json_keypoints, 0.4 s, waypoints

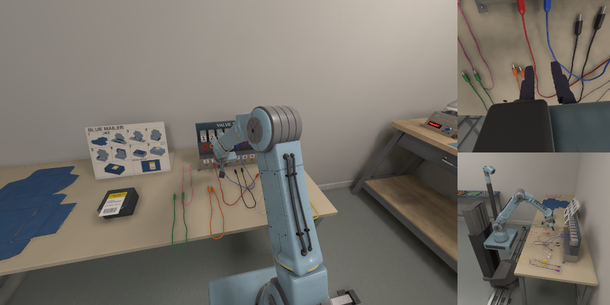R 619 114 125, 33 4 -94, 14 -99 0, 26. Base. Camera 25 170 671, 78 -14 -61, -17 -99 0
{"arm": {"points": [579.3, 108.7, 237.7, 615.6, 136.3, 124.4, 622.0, 91.2, 124.6]}, "base": [0.0, 0.0, 0.000]}

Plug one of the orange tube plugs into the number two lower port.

{"arm": {"points": [520.5, 163.4, 168.3, 544.9, 192.6, 52.3, 555.7, 149.3, 52.2]}, "base": [0.0, -0.1, 0.000]}
